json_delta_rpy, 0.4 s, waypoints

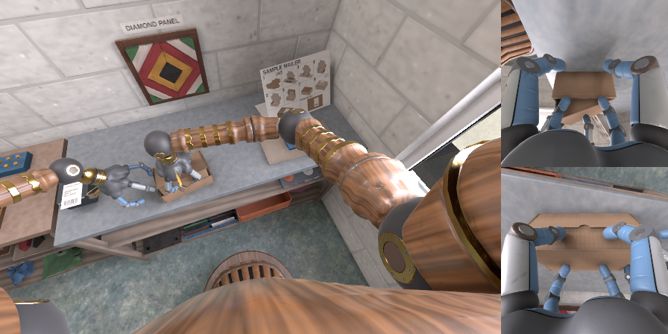R 563 183 935, 18 4 -98, 50 86 13, 101, tips 0 -59 179, 59 1 179, -1 61 179, -61 2 180. L 562 352 894, 12 -45 -89, 54 78 -33, 100, tips 0 59 179, 60 0 179, 0 -60 179, -58 0 179. Base. Camera 102 -11 1694, 49 -12 -86, -22 -97 0

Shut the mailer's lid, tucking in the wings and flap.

{"right": {"position": {"x": -4.7, "y": -2.4, "z": -14.6}, "rotation": {"roll": -1.2, "pitch": 4.8, "yaw": 0.4}, "grip": 0.50, "thumb": {"thumb_x": 0.0, "thumb_y": -0.2, "thumb_z": 0.3}, "index": {"index_x": -1.6, "index_y": 0.8, "index_z": -0.1}, "middle": {"middle_x": 4.7, "middle_y": -4.3, "middle_z": -1.2}, "ring": {"ring_x": 2.9, "ring_y": -4.3, "ring_z": -0.6}}, "left": {"position": {"x": -0.4, "y": -0.7, "z": -2.2}, "rotation": {"roll": 0.5, "pitch": 0.4, "yaw": -0.1}, "grip": 0.52, "thumb": {"thumb_x": 0.0, "thumb_y": -0.7, "thumb_z": 0.1}, "index": {"index_x": -0.4, "index_y": 0.1, "index_z": -0.1}, "middle": {"middle_x": 0.7, "middle_y": -0.1, "middle_z": 0.9}, "ring": {"ring_x": -1.0, "ring_y": 1.0, "ring_z": 0.5}}, "base": {"forward": -0.1, "left": -0.1, "turn_left": 0.0}}
